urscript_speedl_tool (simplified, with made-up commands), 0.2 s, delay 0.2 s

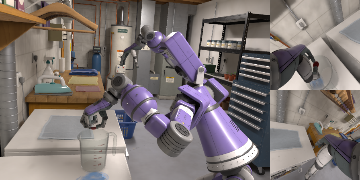R -26 150 1376, 0 100 0, -83 0 56, 96, tips 15 -12 123, 21 106 124, 4 106 125, -13 107 122. L -143 367 867, 0 100 0, 98 0 22, 8, tips 18 -30 107, 18 -62 108, 6 -45 63, -10 -42 56. Camera 529, 2 21 98, 100 -7 0

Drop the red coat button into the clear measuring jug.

right: speedl(in_tool([0.000, 0.000, 0.000, 0.00, 0.00, 0.00]), a=5)
right: rq_move(0)
right: set_thumb([0.000, 0.000, 0.000])
right: set_index([0.000, 0.000, 0.000])
right: set_middle([0.000, 0.000, 0.000])
right: set_ring([0.000, 0.000, 0.000])
left: speedl(in_tool([-0.002, 0.000, 0.004, 0.00, 0.00, 0.00]), a=5)
left: rq_move(255)
left: set_thumb([0.000, 0.000, 0.000])
left: set_index([0.000, 0.000, 0.000])
left: set_middle([0.000, 0.000, 0.000])
left: set_ring([0.000, 0.000, 0.000])
